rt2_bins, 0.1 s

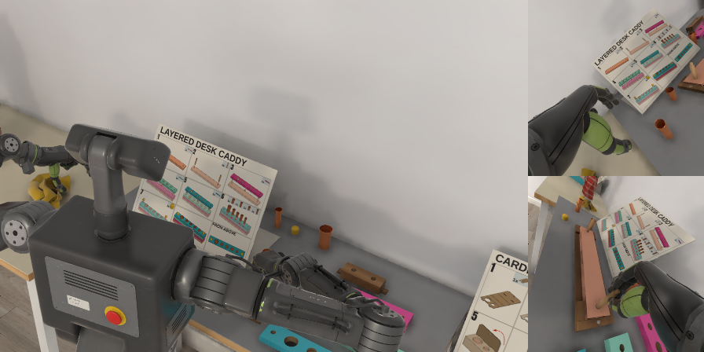R 354 -192 90, 14 20 -97, 65 72 24, 1, tips 16 38 124, 24 58 126, 6 51 124, -10 43 56, -22 42 51. L 442 403 183, 26 -24 -94, -77 54 -35, 70, tips 15 -5 124, 24 -89 125, 6 -90 125, -10 -40 66, -21 -39 59. Base. Camera -853 -616 1300, 78 28 -57, 36 -93 4

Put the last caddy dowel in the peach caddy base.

0 128 128 127 128 128 128 255 128 128 128 128 128 128 128 128 128 128 128 128 128 128 128 128 128 128 128 128 128 69 128 128 128 128 128 128 128 128 128 128 128 128 128 128 128 128 128 128
